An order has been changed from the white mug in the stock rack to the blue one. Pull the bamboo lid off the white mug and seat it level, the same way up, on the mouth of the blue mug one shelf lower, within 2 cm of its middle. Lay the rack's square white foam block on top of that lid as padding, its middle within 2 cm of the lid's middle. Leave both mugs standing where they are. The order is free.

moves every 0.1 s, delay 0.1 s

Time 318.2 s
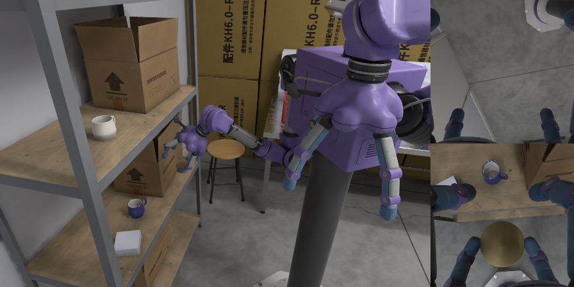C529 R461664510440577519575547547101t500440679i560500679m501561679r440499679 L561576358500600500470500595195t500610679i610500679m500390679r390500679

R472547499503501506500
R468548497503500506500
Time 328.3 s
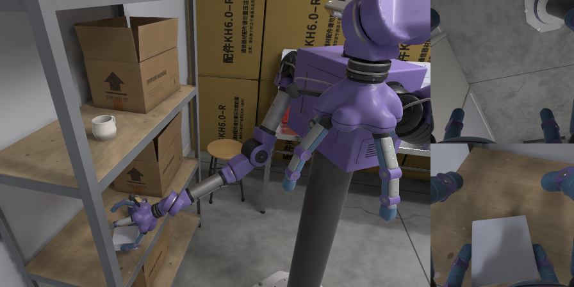C529 R402720465412547498532563571141t500421679i579500679m499582679r418501679 L561576358500600500470500595195t500610679i610500679m500390679r390500679

Rm499496501r504502500
Rm499496501
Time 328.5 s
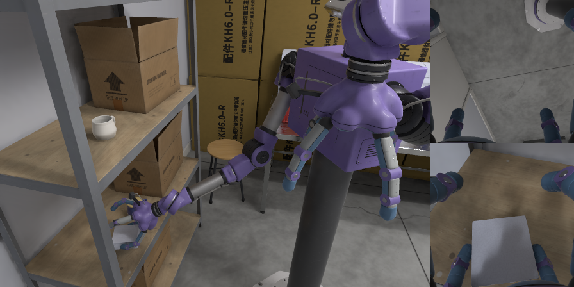C529 R402719465412547498532563571141t500421679i579500679m499582679r418501679 L561576358500600500470500595195t500610679i610500679m500390679r390500679

R499498501m499495501r505501500
R498490504500501500500m499495500
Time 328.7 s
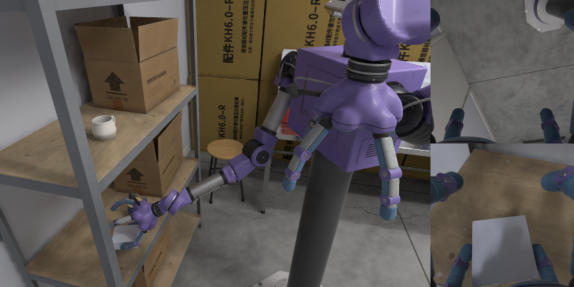C529 R402719465412547498532563571140t500421679i579500679m499581679r419501679 L561576358500600500470500595195t500610679i610500679m500390679r390500679

R498480509500502500500
R497473521498504501500r505501500
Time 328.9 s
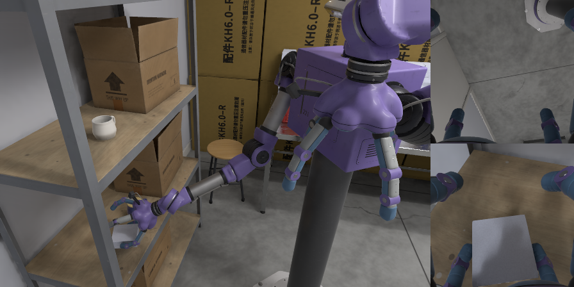C529 R402717466412547499532562571139t500421679i579500679m499580679r420500679 L561576358500600500470500595195t500610679i610500679m500390679r390500679

R496471536497506501500
R495474548496507502500
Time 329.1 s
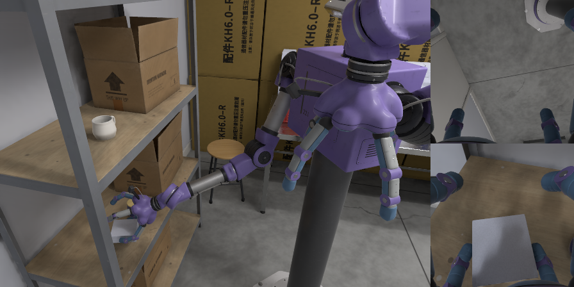C529 R401711470412547500534563569139t500421679i579500679m500579679r420500679 L561576358500600500470500595195t500610679i610500679m500390679r390500679

R496478554496508502500
R497482557497508502500m499497500
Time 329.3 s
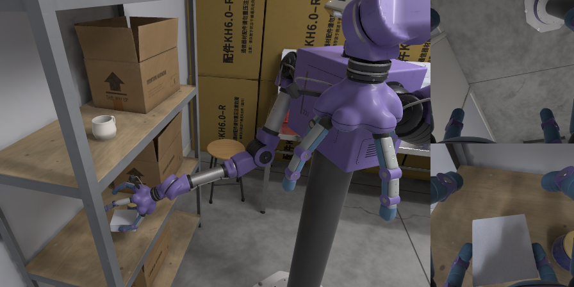C529 R400705480411546503537566566139t500421679i579500679m500579679r421500679 L561576358500600500470500595195t500610679i610500679m500390679r390500679

R498483556499508501500m499497499
R499490554503507499500
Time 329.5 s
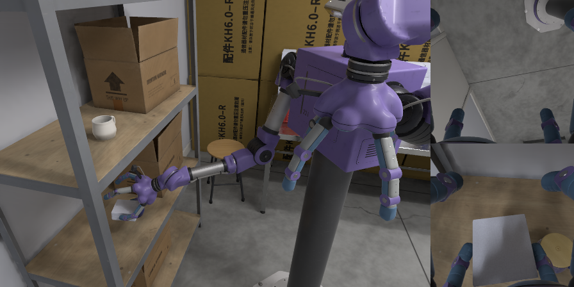C529 R400701493411545507539568562139t500421679i579500679m500579679r422500679 L561576358500600500470500595195t500610679i610500679m500390679r390500679

R501499549506505497500
R501513538505503497500r502502500
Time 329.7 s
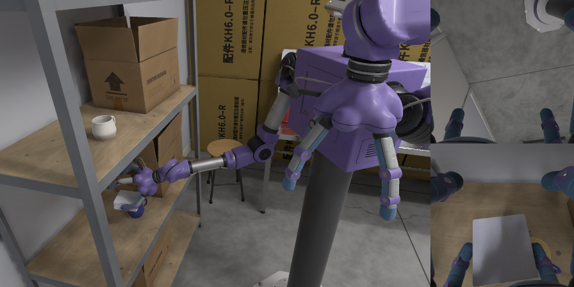C529 R399699505412545512543567560138t500421679i579500679m500578679r422500679 L561576358500600500470500595195t500610679i610500679m500390679r390500679

R501523526503501498500m499498500
R501524513
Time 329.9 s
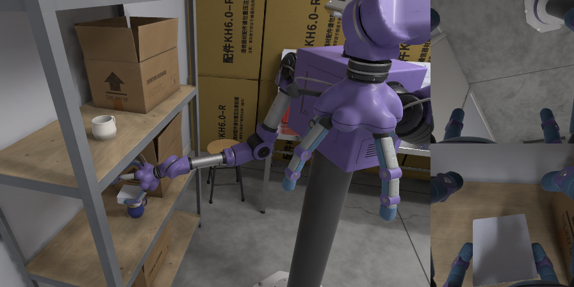C529 R400701513413547516546564562138t500421679i579500679m500578678r422500679 L561576358500600500470500595195t500610679i610500679m500390679r390500679

R501518504t500494500i506500500m499505501r496502500
R500509500t500483500i518500500m499519501r481501500
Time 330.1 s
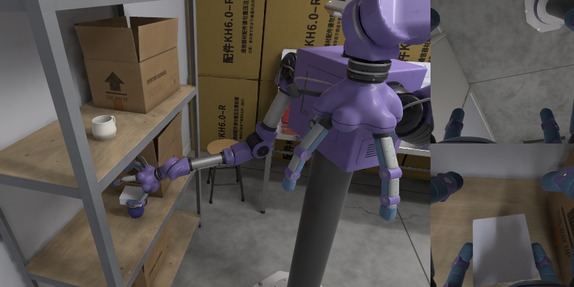C529 R400706517414547517546563563138t500421679i579500679m500578678r422500679 L561576358500600500470500595195t500610679i610500679m500390679r390500679

R499502500t500482500i521500500m499527500r473501499
R498498500t500486499m500520499r480499499
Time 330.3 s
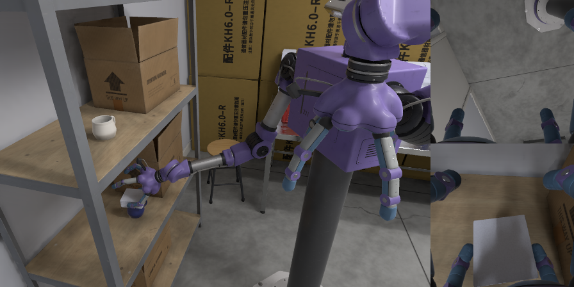C529 R400709517414547517546562563150t500414680i585500679m499584679r417502679 L561576358500600500470500595195t500610679i610500679m500390679r390500679

R498498500t500491499m501507499r492499499
R498498500r501499500
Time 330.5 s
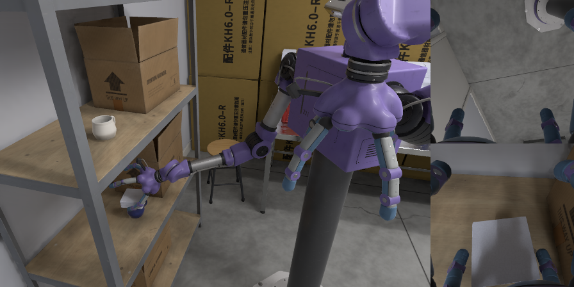C529 R400708517414547517546563563179t500403679i598500679m499602679r399501679 L561576358500600500470500595195t500610679i610500679m500390679r390500679

R499498500
R499498500t500501500
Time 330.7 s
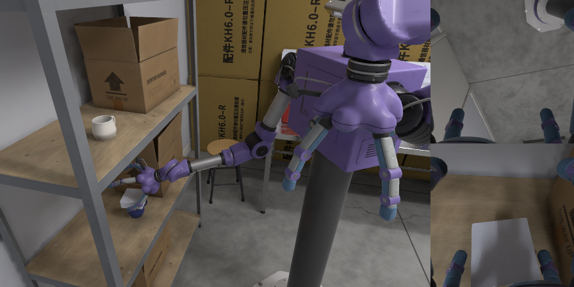C529 R399708517414547517546562563183t500399679i600500679m500602679r398501678 L561576358500600500470500595195t500610679i610500679m500390679r390500679

R499498500
R499498500
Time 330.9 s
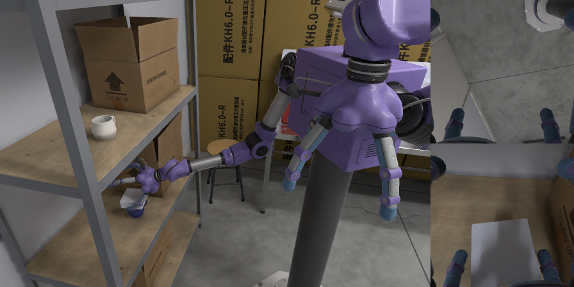C529 R399708517414547517546562563184t500398679i600500679m500601679r399501679 L561576358500600500470500595195t500610679i610500679m500390679r390500679

R501497500500501500500
R507487499500502500500
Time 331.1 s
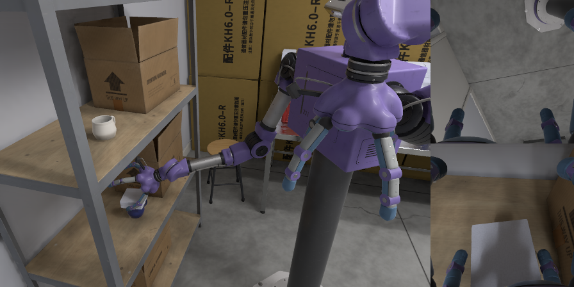C529 R399707517414547517546562563182t500399679i600500679m500601679r399501679 L561576358500600500470500595195t500610679i610500679m500390679r390500679

R516477497500503500500
R530473494500505500500
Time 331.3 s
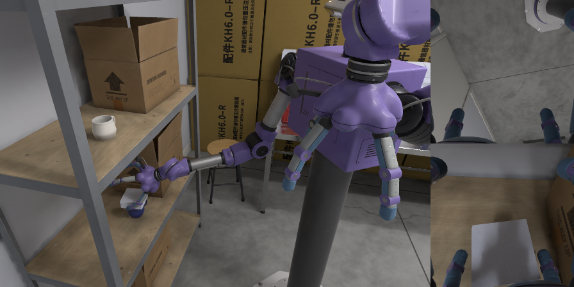C529 R400705517414547518547562562182t500399679i600500679m500601679r399501679 L561576358500600500470500595195t500610679i610500679m500390679r390500679

R543475492501507500500
R550480491501507500500
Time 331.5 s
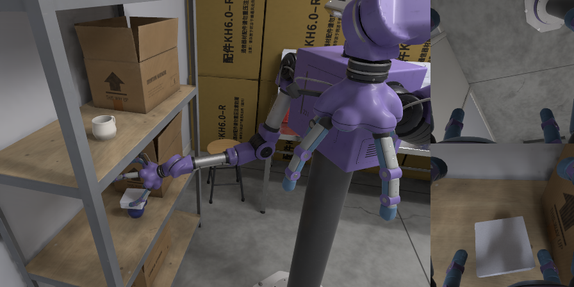C529 R406699516414547520549563561182t500399679i600500679m500601679r399501679 L561576358500600500470500595195t500610679i610500679m500390679r390500679

R551486490500506500500
R545491492500505500500
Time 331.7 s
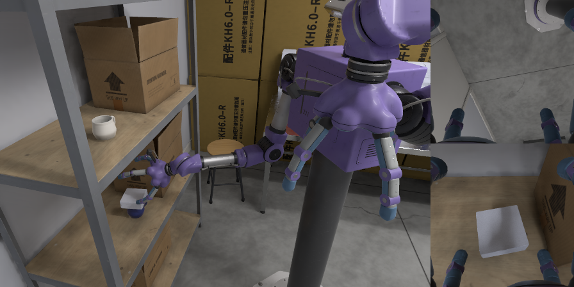C529 R417694514416548525552562558182t500399679i600500679m500601679r399501679 L561576358500600500470500595195t500610679i610500679m500390679r390500679

R535495494
R519498497501502500500
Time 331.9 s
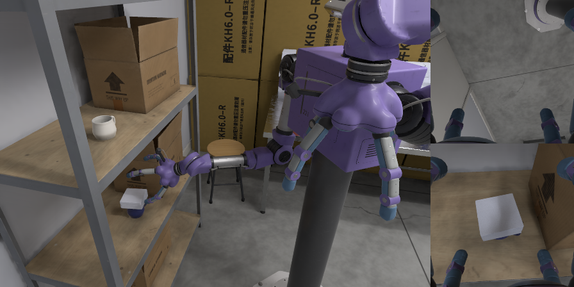C529 R427692512417548528554562556182t500399679i600500679m500601679r399501679 L561576358500600500470500595195t500610679i610500679m500390679r390500679

R506500499
hold
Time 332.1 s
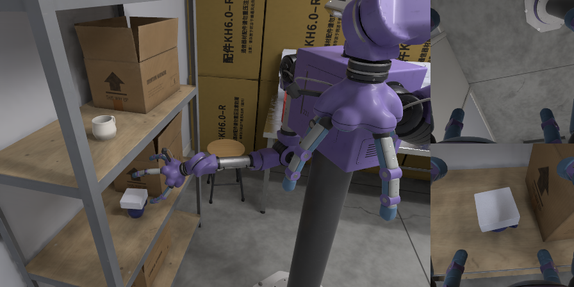C529 R432691511417548529555562556182t500399679i600500679m500601679r399501679 L561576358500600500470500595195t500610679i610500679m500390679r390500679

hold
hold
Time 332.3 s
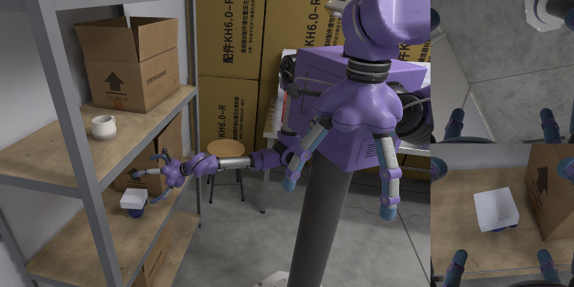C529 R432691511417547529555562556182t500399679i600500679m500601679r399501679 L561576358500600500470500595195t500610679i610500679m500390679r390500679

hold
hold
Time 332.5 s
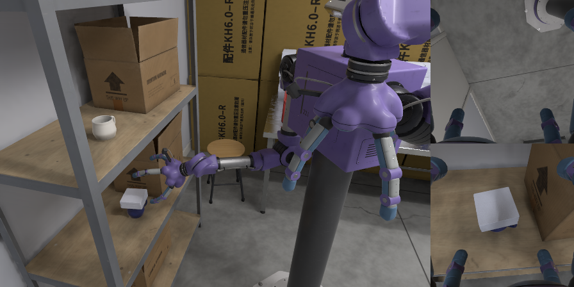C529 R432691511417547529555562556182t500399679i600500679m500601679r399501679 L561576358500600500470500595195t500610679i610500679m500390679r390500679

hold
hold
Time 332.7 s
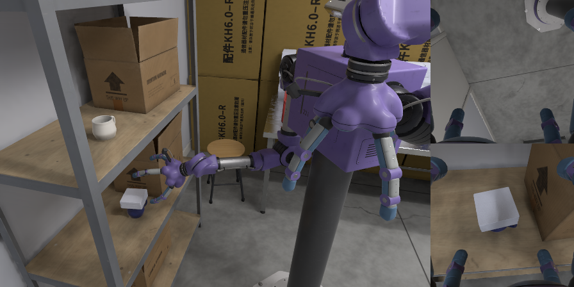C529 R432691511417547529555562556182t500399679i600500679m500601679r399501679 L561576358500600500470500595195t500610679i610500679m500390679r390500679

hold
hold
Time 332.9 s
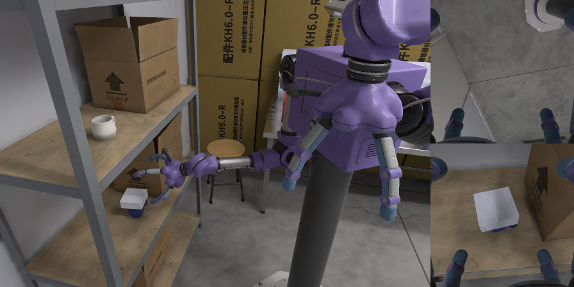C529 R432691511417547529555562556182t500399679i600500679m500601679r399501679 L561576358500600500470500595195t500610679i610500679m500390679r390500679

done
